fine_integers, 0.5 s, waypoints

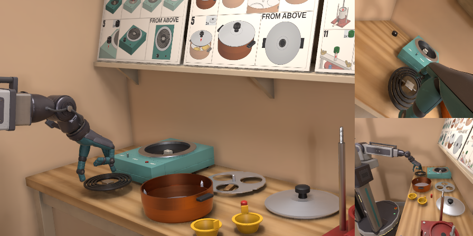R 302 -546 65, -1 4 -100, 34 -94 -4, 56, tips 15 -4 122, 16 98 120, 6 36 87, -9 32 78, -18 32 70. Base. Camera -1129 -259 520, 91 -34 -22, -36 -93 -8
30190,-54631,6492,-30539,-5396,95,5601,1494,-397,12224,1571,9797,12030,619,3611,8707,-892,3180,7829,-1822,3239,7038,0,0,0

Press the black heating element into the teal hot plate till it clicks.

30266,-54392,5204,-30510,-5396,103,5627,1506,-414,12221,1568,9880,12054,696,3653,8706,-897,3165,7761,-1836,3291,7035,7,2,0
